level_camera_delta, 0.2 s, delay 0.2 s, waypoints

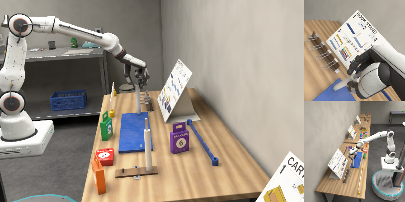R -108 432 1630, 2 100 0, 89 -2 45, 19, tips 21 46 176, 38 84 177, 7 88 178, -14 60 83, -31 58 75. Base. Camera 616, -2 31 95, 100 5 0

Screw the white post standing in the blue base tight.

R500500501500500500489t493510499i501489500m508499499r500500502l501500503 B500500500
